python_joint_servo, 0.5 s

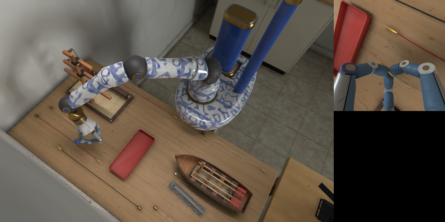R joints 42 66 2 58 19 72 43, 539 -294 61, 5 42 -91, -3 -91 -42, 6, tips 0 -11 130, 9 4 132, -11 4 131. Torso joints 590. Base. Camera 724 164 1152, -42 -22 -88, -55 83 6
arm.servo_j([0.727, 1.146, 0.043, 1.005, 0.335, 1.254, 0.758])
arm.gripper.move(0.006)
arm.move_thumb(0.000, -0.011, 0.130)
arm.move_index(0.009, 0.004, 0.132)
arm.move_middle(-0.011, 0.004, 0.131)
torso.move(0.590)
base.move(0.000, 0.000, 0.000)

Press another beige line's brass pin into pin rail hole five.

arm.servo_j([0.659, 0.714, 0.025, 1.437, 0.339, 0.994, 0.783])
arm.gripper.move(0.000)
arm.move_index(0.004, 0.003, 0.128)
arm.move_middle(-0.005, 0.003, 0.128)
